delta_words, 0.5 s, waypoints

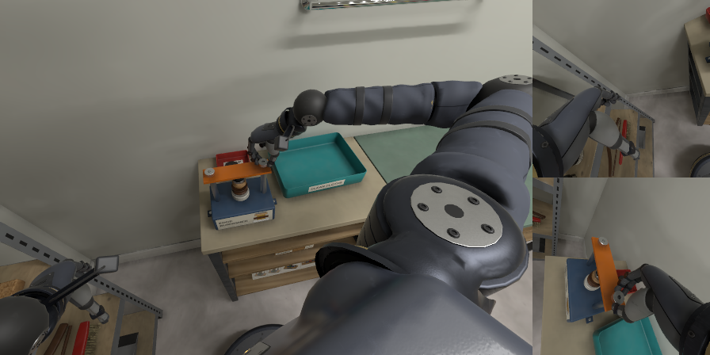R -8 464 448, 0 100 0, -89 0 46, 20, tips 15 29 124, 24 64 126, 6 63 125, -10 43 56, -22 42 51. L -340 484 112, 0 100 0, 68 0 -73, 96, tips 15 12 123, 21 -106 124, 4 -106 125, -13 -107 122, -28 -104 102. Base. Head -43 50. Camera 686, 0 77 64, 100 0 0

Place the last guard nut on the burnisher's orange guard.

R up 1 open 17t500492500i500509500m500509500r500497503l501497503 L right 0 B500500500
